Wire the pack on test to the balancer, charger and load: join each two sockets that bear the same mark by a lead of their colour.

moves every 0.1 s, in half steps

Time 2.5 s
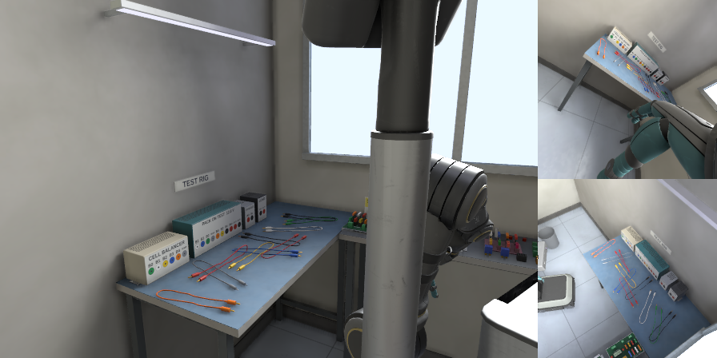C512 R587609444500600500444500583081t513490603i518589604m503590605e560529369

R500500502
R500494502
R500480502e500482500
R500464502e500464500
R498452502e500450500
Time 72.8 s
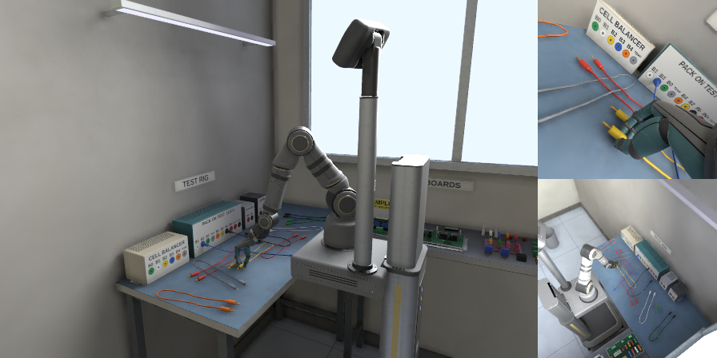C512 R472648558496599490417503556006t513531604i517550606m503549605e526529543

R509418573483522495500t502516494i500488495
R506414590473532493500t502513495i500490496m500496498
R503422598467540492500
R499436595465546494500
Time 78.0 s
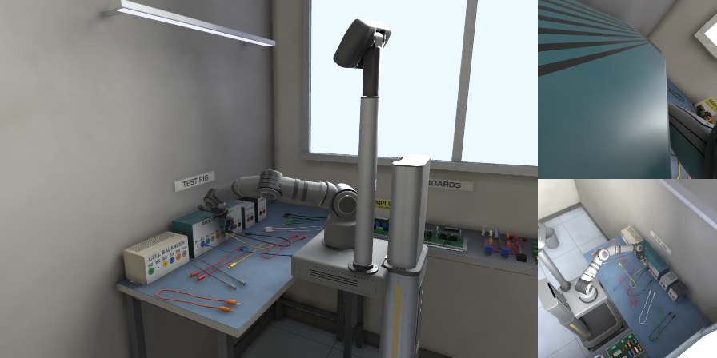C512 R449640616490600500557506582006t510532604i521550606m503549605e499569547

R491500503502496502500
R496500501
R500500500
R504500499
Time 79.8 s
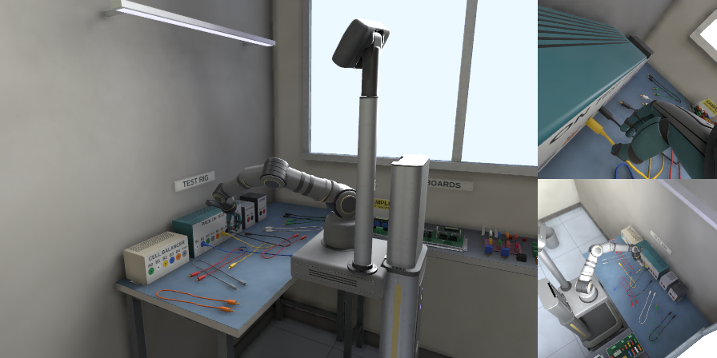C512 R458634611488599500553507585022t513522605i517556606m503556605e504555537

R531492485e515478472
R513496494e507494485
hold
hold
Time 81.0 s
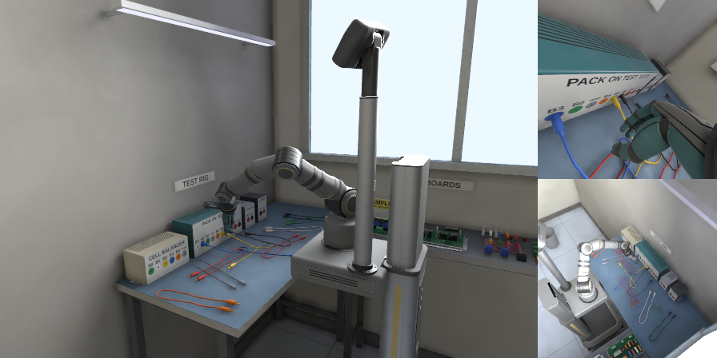C512 R453628589489599496513505599020t513523605i517556606m503555605e514546524

R449500396502440500500
R453504398502440500500
R453506398502440500500
R453512400500440500500
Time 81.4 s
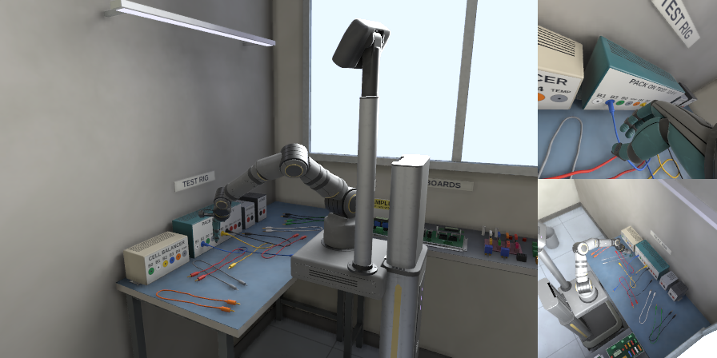C512 R444628570491599494476504597020t513523605i517556606m503555605e518543519

R452516402500442500500
R455524409500442502500
R460530418502444502500
R470532438500454502500
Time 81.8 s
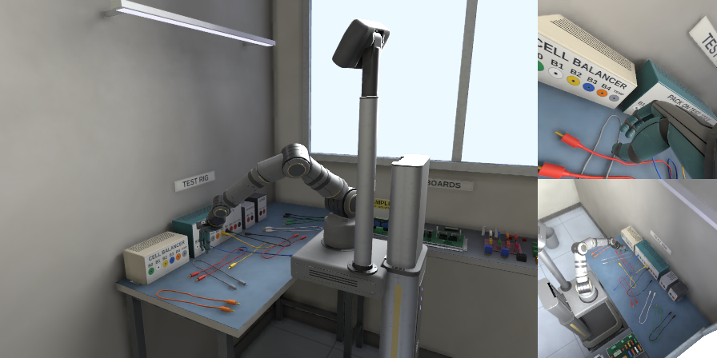C512 R436633554493599492444503583020t513523605i517556606m503555605e519543517

R479530458500466502500
R490526478500478502500
R495520491500486500500
hold
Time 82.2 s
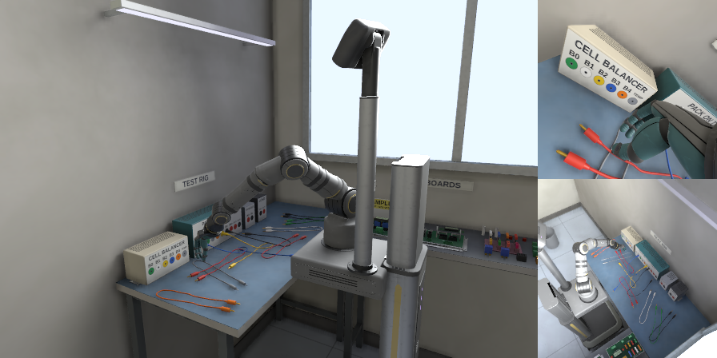C512 R434637549494599492433503575020t513523605i517556606m503555605e518544518

R500504502
hold
hold
R493512495
R486526487
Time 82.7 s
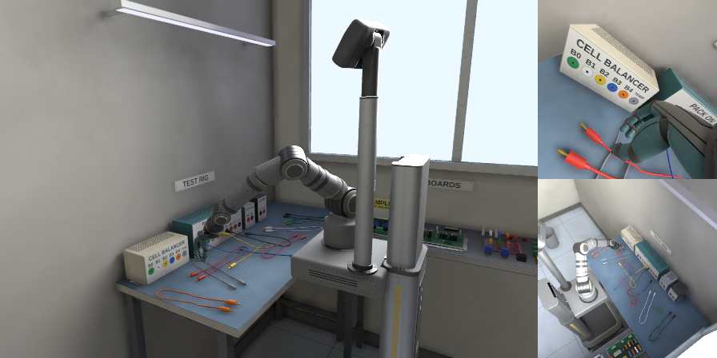C512 R434638549494599491433503574020t513523605i517556606m503555605e517545518

R477542482500498502500
R475546481
R482544487
R489538492
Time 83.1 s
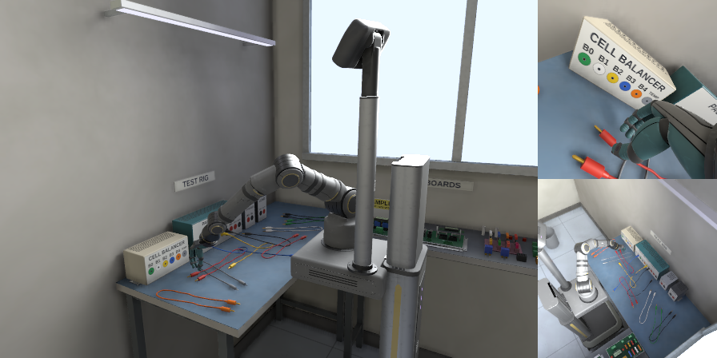C512 R430646546494599491432502574020t513523605i517556606m503555605e513552516

R496532497
R498526500
R502518500
R502508500
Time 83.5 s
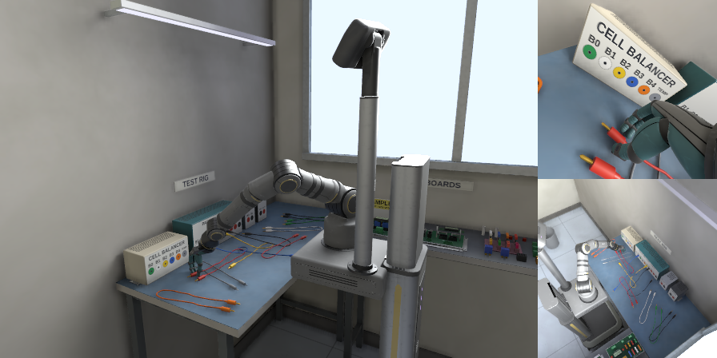C512 R429650545493599491432502574019t513523605i517555605m503554604e511555516

hold
hold
R502506500498500498500t500506500i500494500m500497501
hold
Rt500506500i500494500m500497501
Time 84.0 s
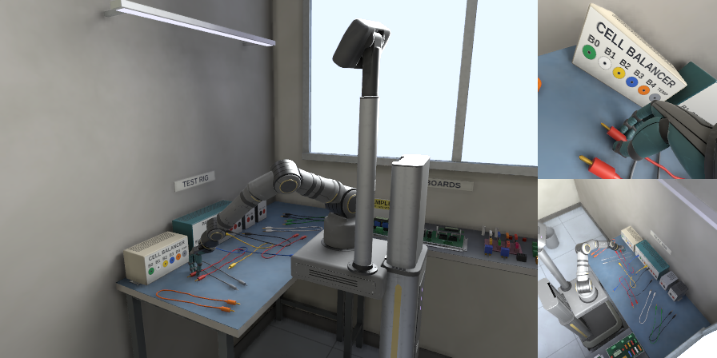C512 R429650545494599491432502574012t513527605i517551606m503553605e511555516

R504508499t500506500i500493500m500496501
Rt500501500i500498500
Ri500499499m500496500
Rt500500499m500495500
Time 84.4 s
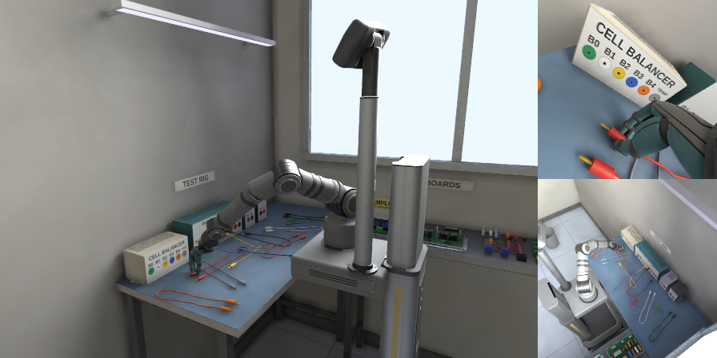C512 R429650545493599491432502574011t513528605i517551606m503551605e511555516

hold
hold
Rm500496501
hold
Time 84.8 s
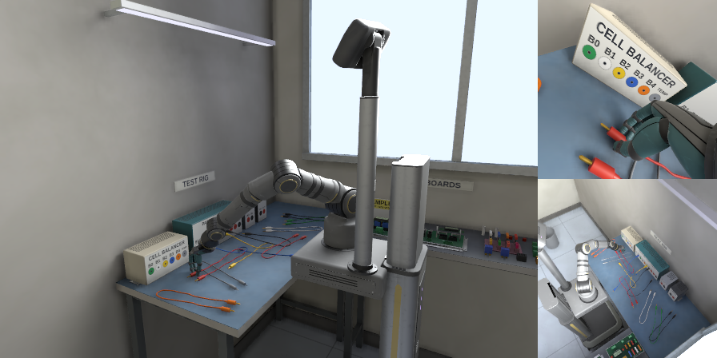C512 R429650545493599491432502574010t513527605i517550605m503548605e511555516

Rt500505499i500497499m500499500
Rt501513496i500492497m500498498
Rt502520492i500488495m500495497
R507496495t502521492i499487495
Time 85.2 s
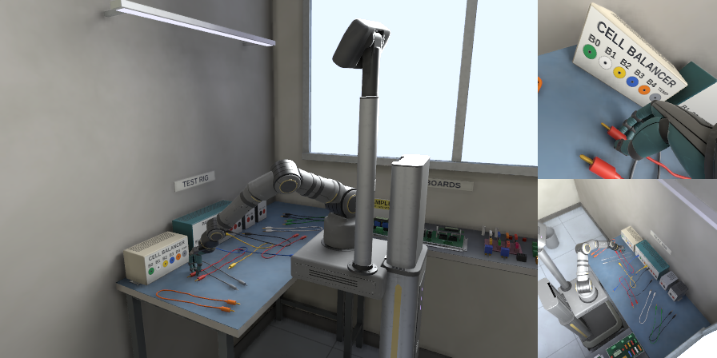C512 R429650545494599491432502574007t512530604i518549605m503549604e511555516

R514476490
R525444486498502500500
R537408484500506500500m501494498
R550388491500510500500i500486495
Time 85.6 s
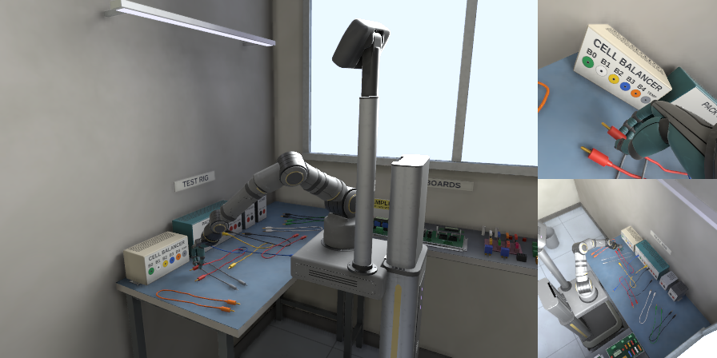C512 R433640542494599491434502575006t512530604i517550605m504549605e516549514

R559380502500516500500
R566384520498520500500
R571388537498524500500
R576398554498528500500
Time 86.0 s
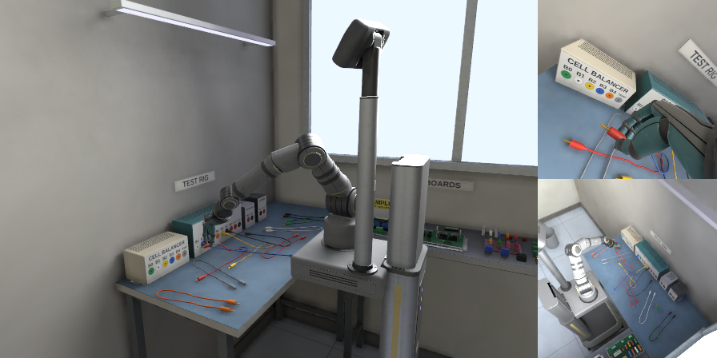C512 R445620546492599491443503582006t512530604i519549605m504549605e530535515

R577408569500532500500
R579422583500536500500
R577434595498538500500
R575446603498538500500
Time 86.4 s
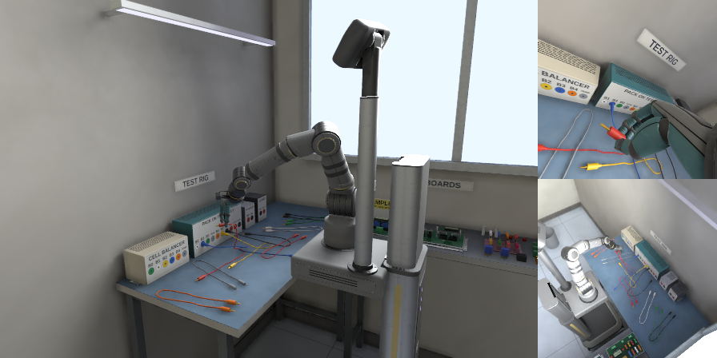C512 R458606560489599492462503592006t512530604i519549605m504549605e543526520

R574456611498538498500
R571466614500538498500
R568476620500540500500
R566486621500540500500
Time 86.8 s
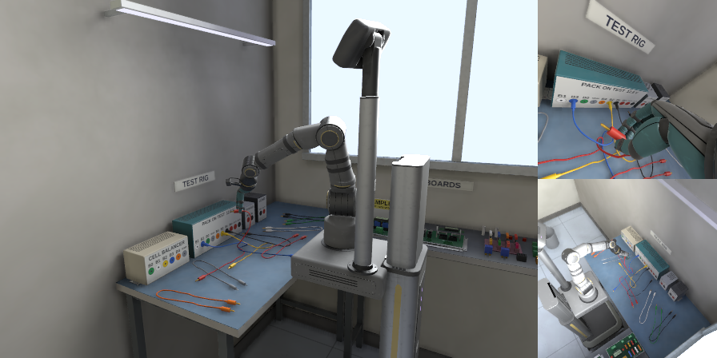C512 R470600580488599494484504599006t512530604i519549605m504549605e548522526

R561494625500540500500
R557502626500538500500
R553510627500538502500
R549520626500536502500
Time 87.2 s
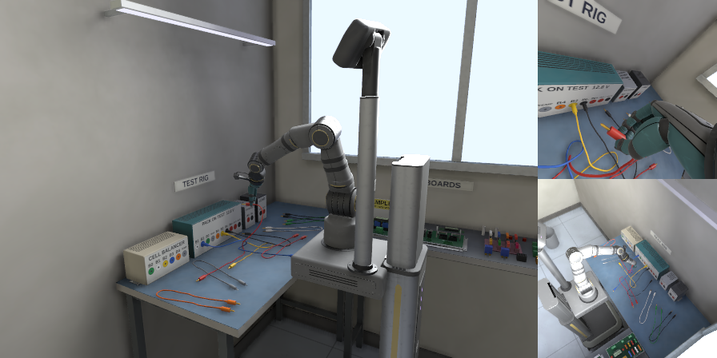C512 R481601602486599496507505600006t512530604i519549605m504549605e544522530

R545528626502536502500
R539536625502536500500
R535544626502536500500
R527556623500534502500
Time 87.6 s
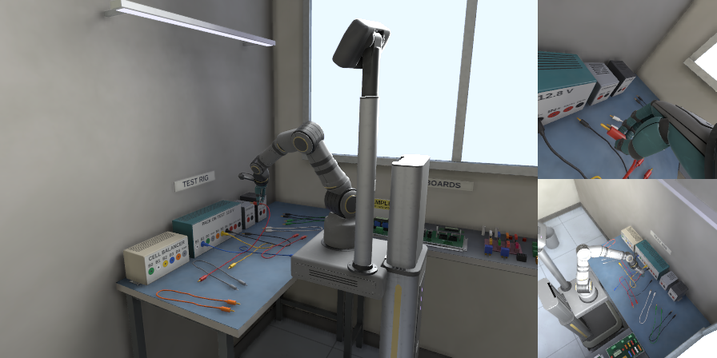C512 R487608623485599500529505596006t512530604i519549605m504549605e531527537

R521566620500532502500
R514576614500530502500
R505586607502528502500
R495594597502524502500
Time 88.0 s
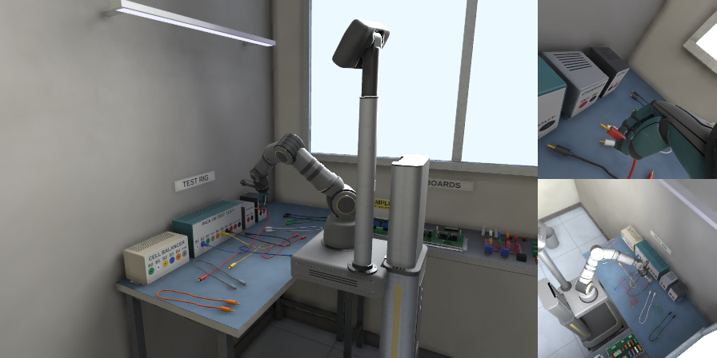C512 R489622643484599502546505589006t512530604i519549605m504549605e517538551

R487598585502520502500
R484592568502516500500
R483576548502512500500
R485552530
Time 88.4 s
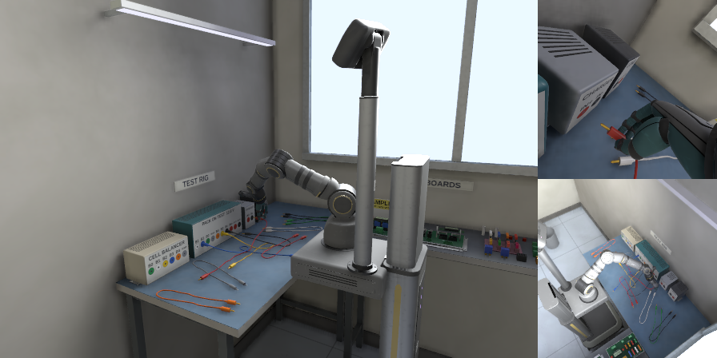C512 R486637654485599504554505584006t512530604i519549605m504549605e508553563

R489532516
R492518509500500502500
hold
hold
